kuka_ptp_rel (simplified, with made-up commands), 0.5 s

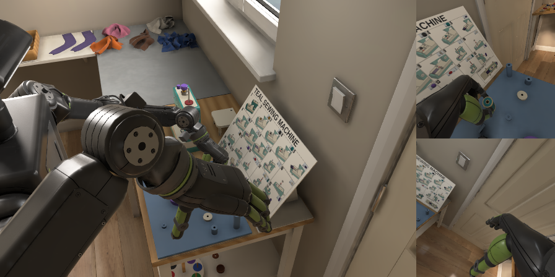R joints 9 117 32 111 -67 82 -146, 361 -336 510, 0 0 -100, 100 0 0, 96, tips 15 -12 123, 21 106 124, 4 106 125, -13 107 122, -28 104 102. L joints 38 39 -44 93 67 -59 9, 508 133 78, -17 -29 -94, -87 50 1, 10, tips 15 -28 124, 16 -63 125, 6 -44 65, -9 -41 57, -21 -40 53. Torso joints 425. Base. Camera 261 -632 930, 22 73 -64, 96 -30 -1

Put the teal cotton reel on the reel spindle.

R: PTP_REL {A1 -0.15, A2 0.03, A3 -0.02, A4 -0.10, A5 -0.03, A6 -0.09, A7 -0.08}
L: PTP_REL {A1 -2.81, A2 15.95, A3 8.58, A4 12.59, A5 12.26, A6 -4.44, A7 -0.26}
L: GRIP(0.0)
L: SET_middle({middle_x 0.1, middle_y -1.0, middle_z -2.1})
L: SET_ring({ring_x -0.9, ring_y -0.8, ring_z -0.7})
L: SET_little({little_x -0.2, little_y -1.2, little_z -1.2})
